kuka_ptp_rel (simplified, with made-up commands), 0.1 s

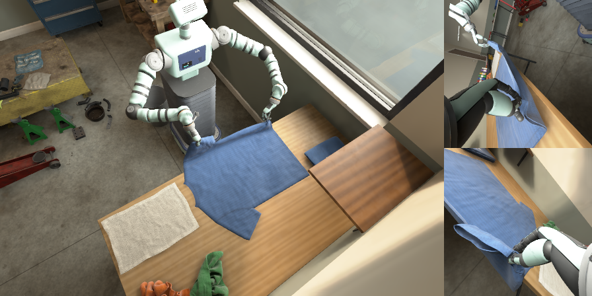R joints 49 58 -42 112 70 -93 84, 525 -221 138, -1 0 -100, 100 1 -1, 0, tips 13 33 106, 18 45 106, 4 44 105. L joints 51 60 -48 77 -89 60 75, 580 276 80, 42 0 -91, 0 100 0, 0, tips 15 -53 97, 16 -61 104, 5 -26 98. Torso joints 261. Base. Camera 1173 -497 1342, -40 28 -88, 53 85 3

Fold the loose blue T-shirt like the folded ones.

R: PTP_REL {A1 1.43, A2 -0.96, A3 0.03, A4 -2.73, A5 0.47, A6 0.45, A7 -1.73}
L: PTP_REL {A1 0.98, A2 -0.72, A3 -0.23, A4 -1.59, A5 0.08, A6 0.68, A7 -0.75}
L: GRIP(0.2)
